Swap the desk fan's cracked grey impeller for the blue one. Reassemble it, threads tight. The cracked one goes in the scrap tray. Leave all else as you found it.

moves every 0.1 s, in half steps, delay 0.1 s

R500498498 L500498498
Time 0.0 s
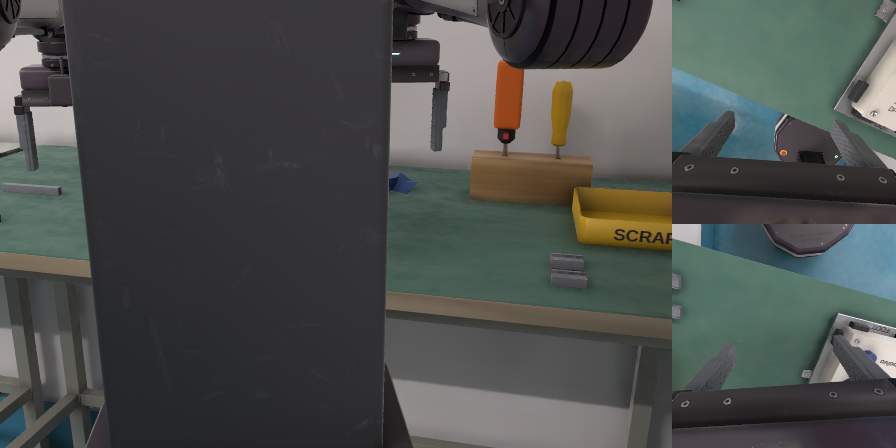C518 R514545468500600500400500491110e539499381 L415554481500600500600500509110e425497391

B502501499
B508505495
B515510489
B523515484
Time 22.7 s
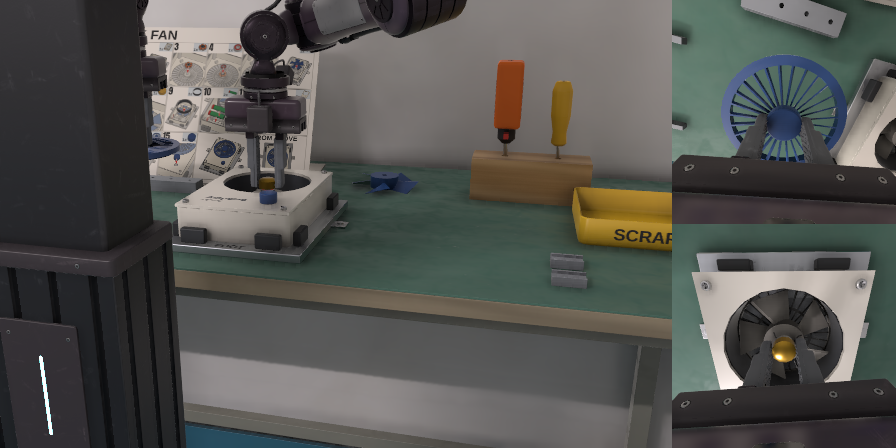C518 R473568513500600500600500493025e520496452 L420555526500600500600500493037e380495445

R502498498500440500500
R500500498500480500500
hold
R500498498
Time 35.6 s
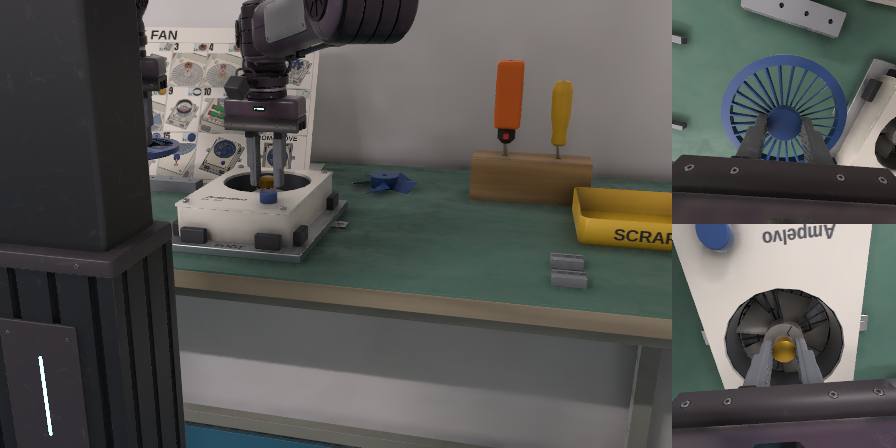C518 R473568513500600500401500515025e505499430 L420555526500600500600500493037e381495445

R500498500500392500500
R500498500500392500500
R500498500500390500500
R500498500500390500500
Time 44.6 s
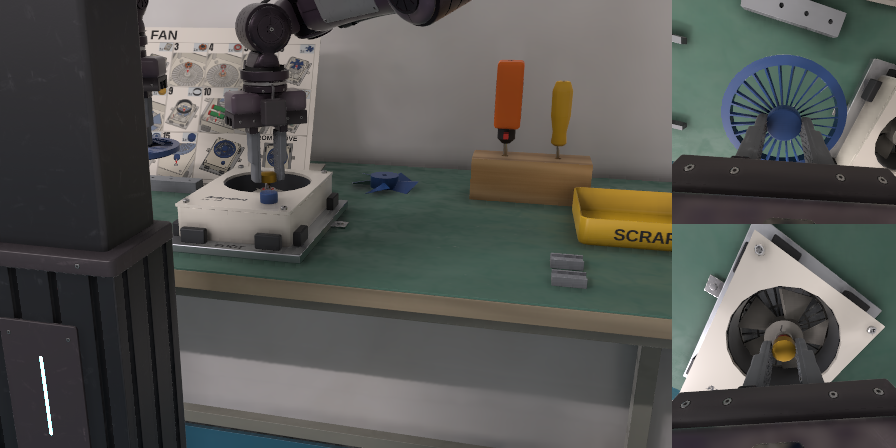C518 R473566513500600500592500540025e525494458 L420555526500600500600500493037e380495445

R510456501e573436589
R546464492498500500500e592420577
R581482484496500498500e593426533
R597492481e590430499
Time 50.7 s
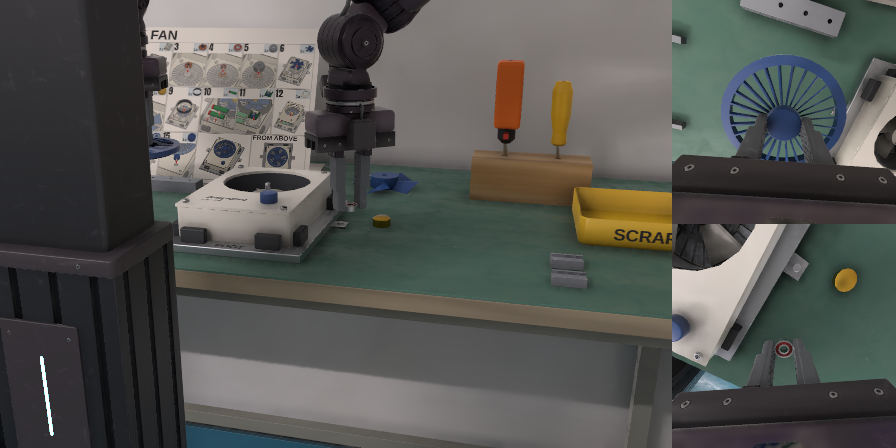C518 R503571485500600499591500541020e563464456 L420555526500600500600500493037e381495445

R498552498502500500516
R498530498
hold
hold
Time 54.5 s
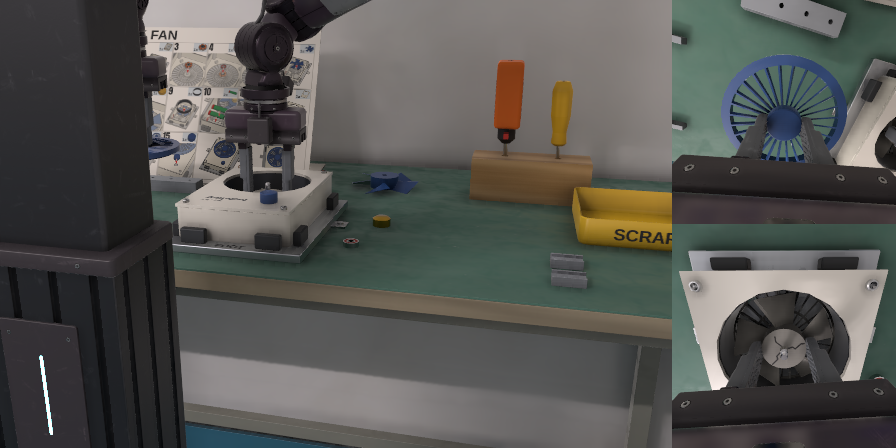C518 R473573513500600499597500474048e535482475 L420555526500600500600500493037e380495445

R500500498500520500490
R500500498500502500490
hold
hold
hold
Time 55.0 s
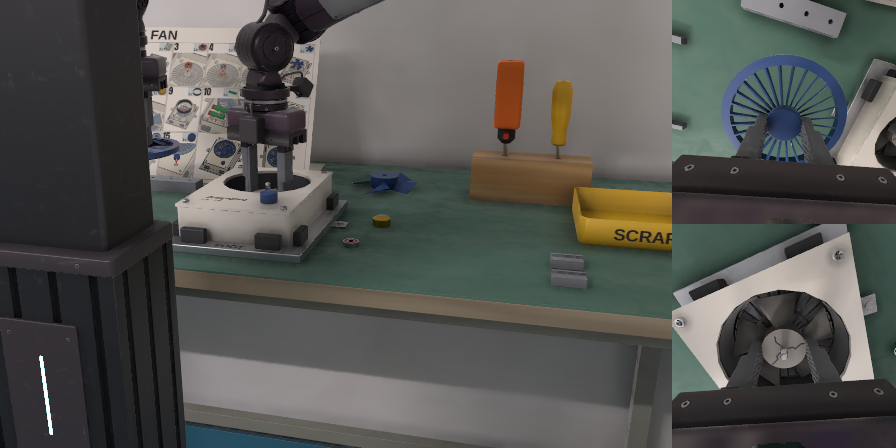C518 R473573513500600499586500449048e534484473 L420556526500600500600500493037e380495445

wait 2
R500476498
R500452498
R500442500e507486517
R502442500e512474531
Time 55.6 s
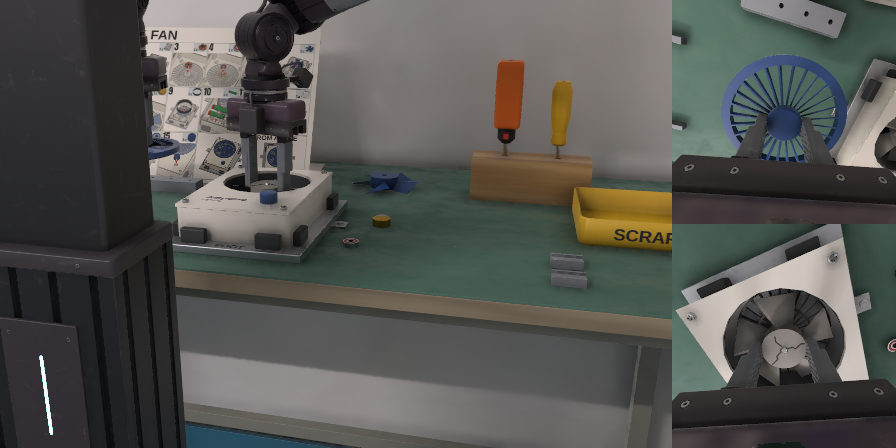C518 R473568513499600500586500450048e535483473 L420556527500600500600500493037e380495445

R508444497e517468535
R520448496e526464528
R550462494e549450514
R579476490e572434500
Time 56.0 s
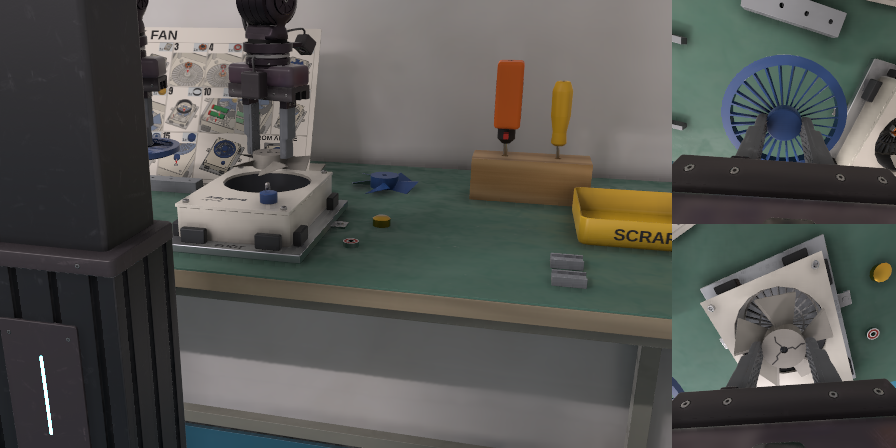C518 R475555513500600500586500450048e539476479 L420556526500600500600500493037e380495445

R597490487500500500500e581428484
R605496486e575440462
R605498486
R605500486
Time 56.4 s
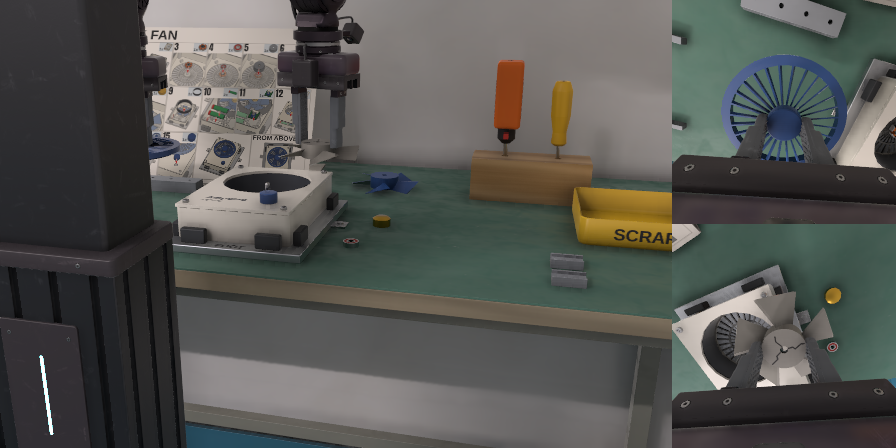C518 R495552511500600500586500450048e556462475 L420555526500600500600500493037e380495445

R605500488
R605498486
R605498486
R605500488
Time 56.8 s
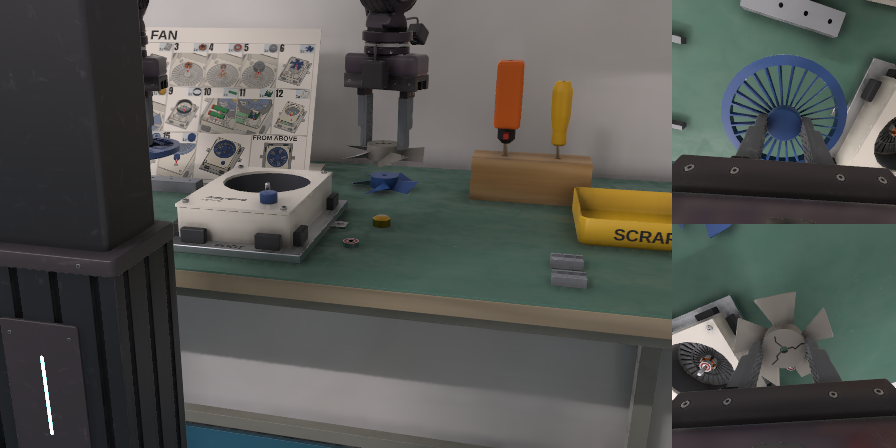C518 R519553509500600500586500450048e568454461 L420555526500600500600500493037e380495445

R603500488
R603498486
R605498488
R605498488
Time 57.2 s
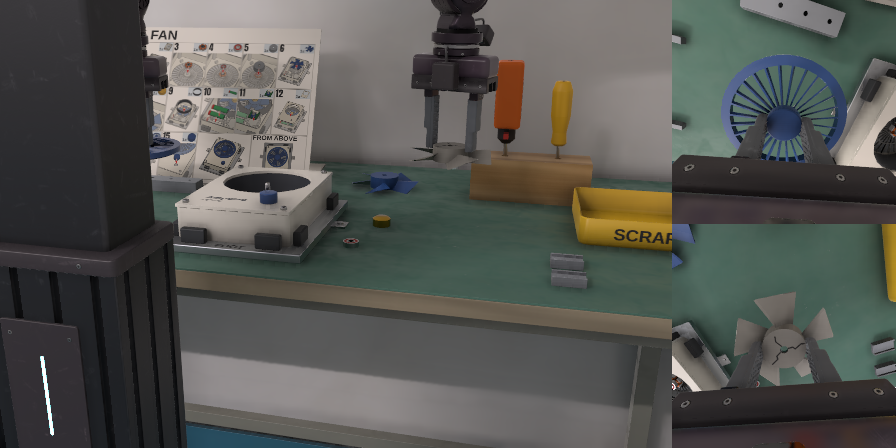C518 R543553506500600499586500450048e573446450 L420555526500600500600500493037e380495445

R603498488
R603498488
R603498486
R603498486
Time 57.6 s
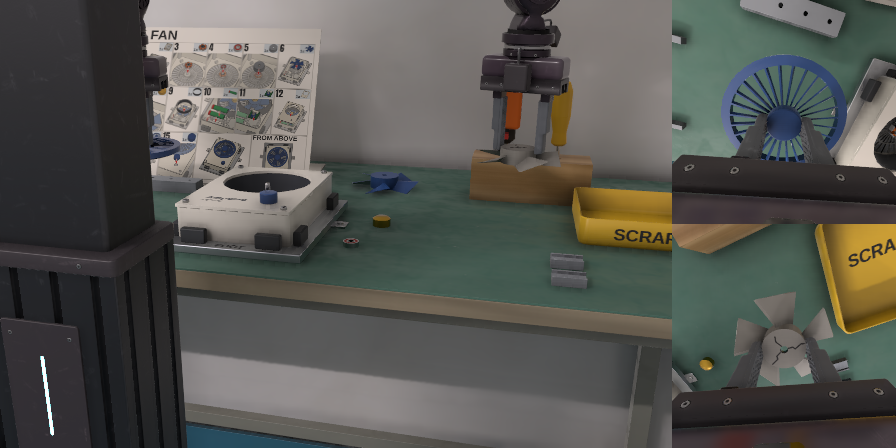C518 R567553504500600499586500450048e575442444 L420555526500600500600500493037e380495445

R603496488
R603498488
R603502488
R595510489
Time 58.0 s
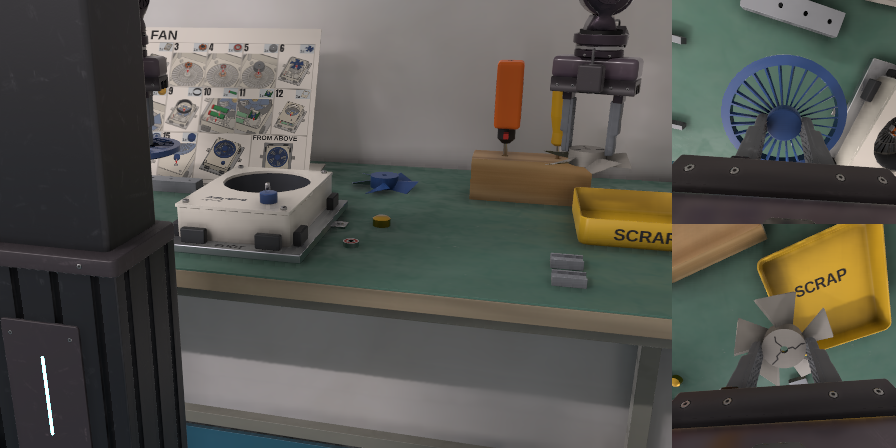C518 R590553502499600499586500450048e575441443 L420555526500600500600500493037e381495445

R565528491
R534542493
R512530495
hold
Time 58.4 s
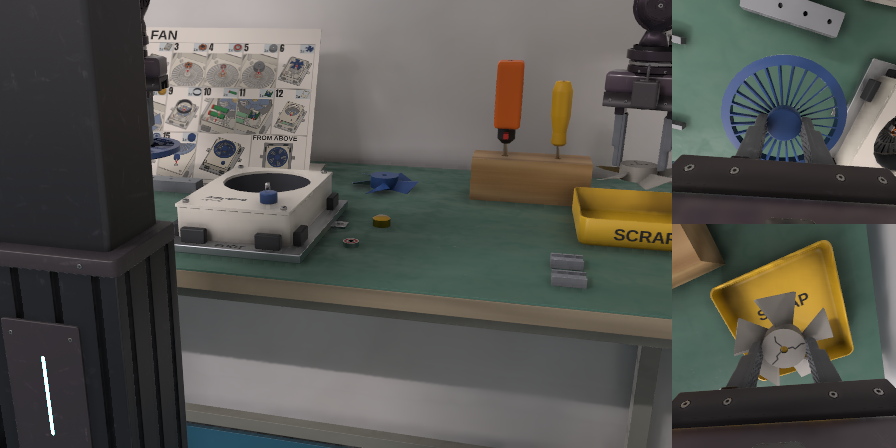C518 R606559500499600500586500450048e573446450 L420555526500600500600500493037e381495445

hold
R496496498
hold
hold
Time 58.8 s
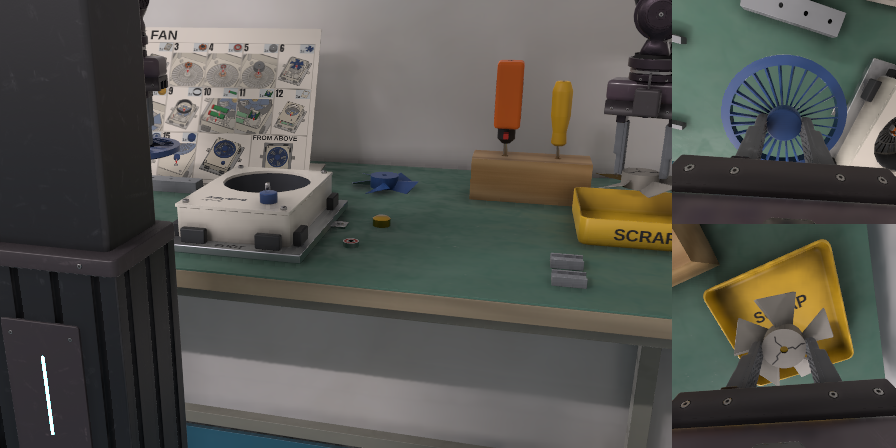C518 R606561500500600500586500450048e573447450 L420555526500600500600500493037e381495445

hold
R496496500
hold
hold
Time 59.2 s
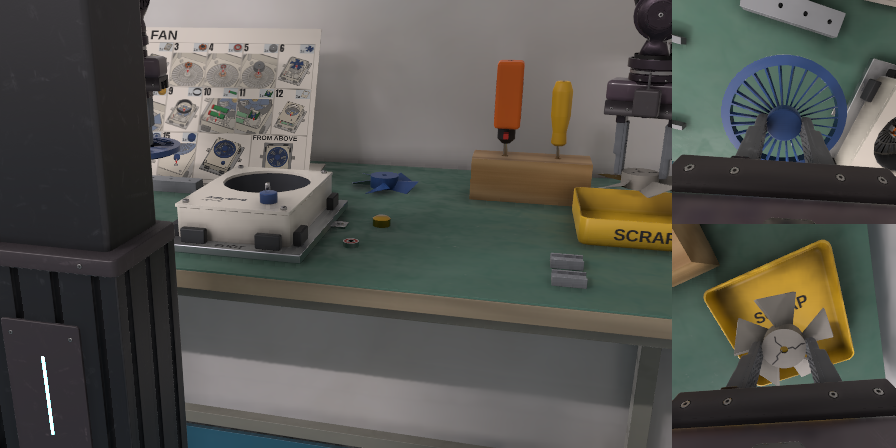C518 R606561500500600499586500450048e573447451 L420555526500600500600500493037e381495445

hold
R466496503
R432496505
R408494507
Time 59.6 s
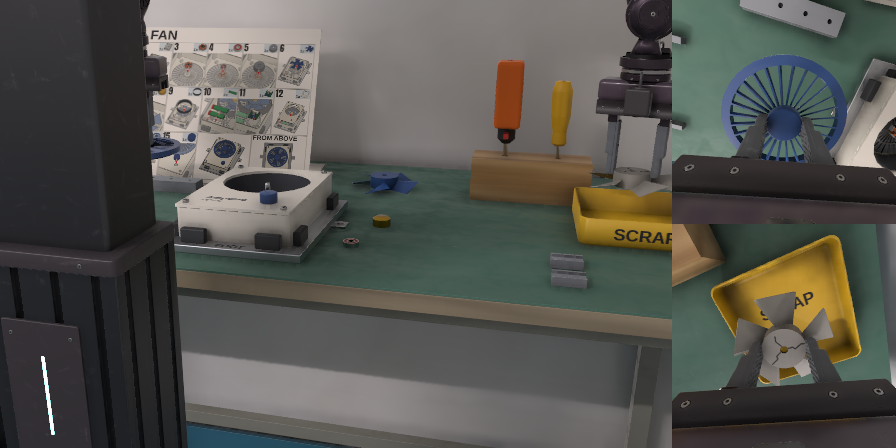C518 R602561501500600500586500450048e573446449 L420555526500600500600500493037e381495445

R396494508
R388494511
R388494511
R390494510e499504508
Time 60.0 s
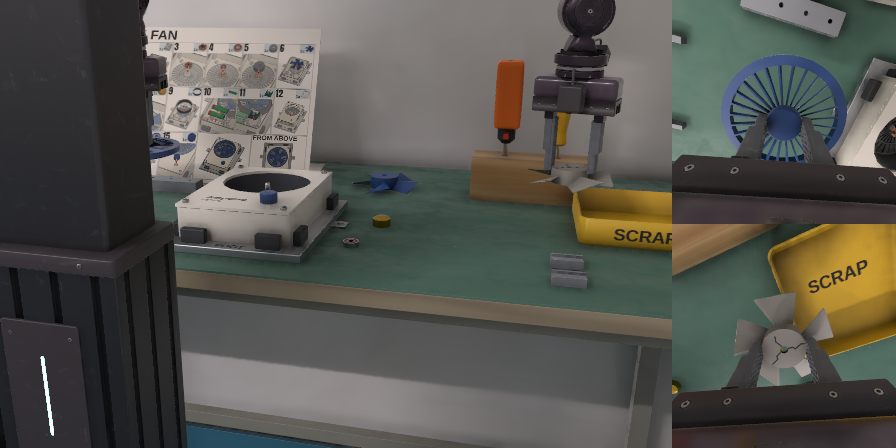C518 R579560503500600500586500450048e574444445 L420555526500600500600500493037e381495445

R390494510e497506514
R390494510e495512518
R390496508
R388494511
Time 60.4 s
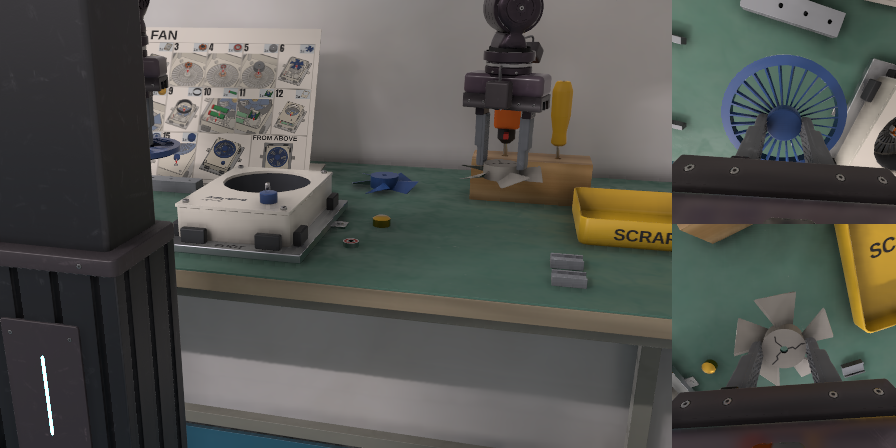C518 R555559505500600500586500450048e573446447 L420556526500600500600500493037e381495445

R388494511
R390494510
R390494510
R390494510
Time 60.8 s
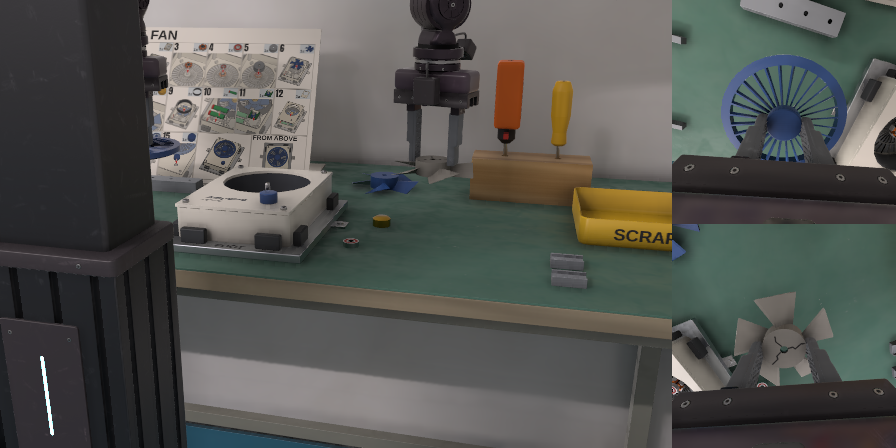C518 R531558508500600500586500450048e570452454 L420555526500600500600500493037e380495445

R390496510
R390494508
R390494508
R390494510e445534566
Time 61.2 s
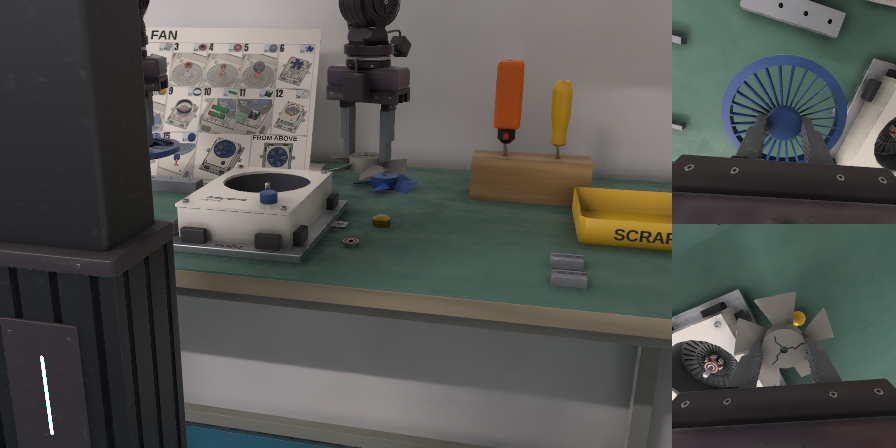C518 R507557510500600500586500450048e562461465 L420555526500600500600500493037e380495445

R390496510
R390494510e431524569
R394498508e430504578
R418512508e441496565
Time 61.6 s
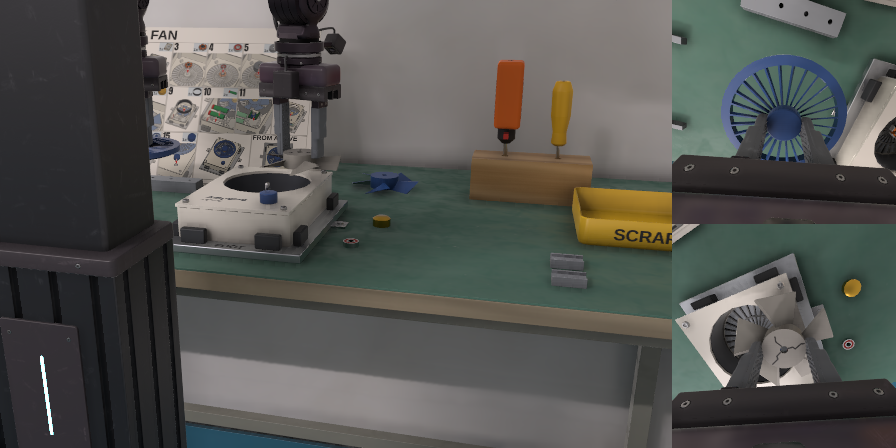C518 R482556512500600500586500450048e549468479 L420555526500600500600500493037e380495445

R448524504e457504535
R476518500
hold
hold
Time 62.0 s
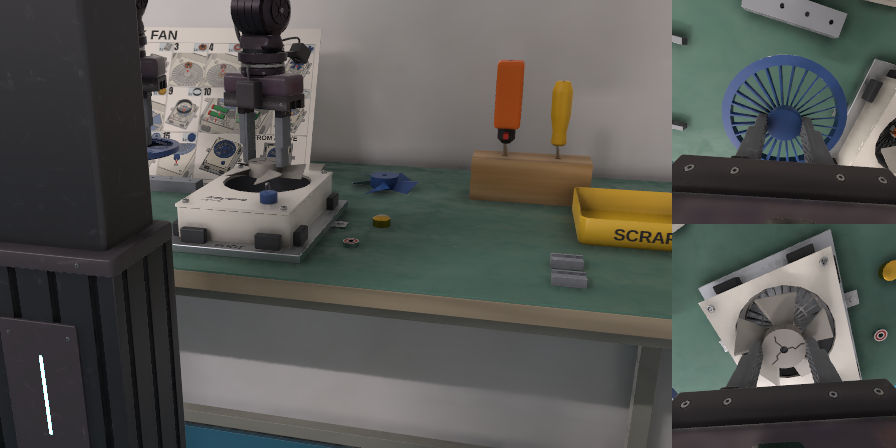C518 R472560513500600499586499450048e539469488 L420556527500600500600500493037e380495445

R500498498
hold
hold
R502502498
